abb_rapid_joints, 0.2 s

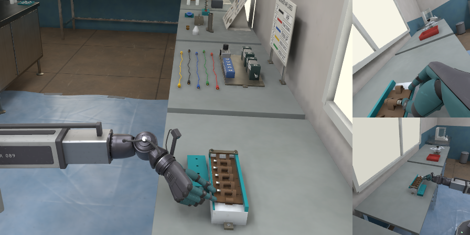R joints 61 94 107 -55 -45 138, 330 -730 941, 46 -78 -42, -87 -49 -5, 6, tips 15 31 122, 15 67 123, 6 36 87, -9 32 78, -18 32 70. Torso joints 479. Base. Camera -461 -1048 1583, 78 44 -44, 50 -86 4
MoveAbsJ [61.1,93.5,107.5,-55.0,-45.4,137.8], vmax, fine, tool0;
g_MoveTo 6.0;
Set_thumb [15.2,30.8,122.2];
Set_index [15.4,67.3,122.8];
Set_middle [6.0,36.3,87.1];
Set_ring [-9.1,31.7,78.1];
Set_little [-18.4,31.9,69.9];
Set_torso [478.6];
Set_base [0.0,0.0,0.0];

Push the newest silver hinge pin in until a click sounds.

MoveAbsJ [59.5,93.8,95.0,-56.3,-47.3,139.3], vmax, fine, tool0;
g_MoveTo 3.9;
Set_thumb [15.6,31.4,122.0];
Set_index [15.4,63.3,122.8];
Set_middle [5.8,35.7,86.7];
Set_ring [-9.2,31.4,77.0];
Set_little [-17.9,32.3,70.0];
Set_base [0.2,-0.3,0.0];
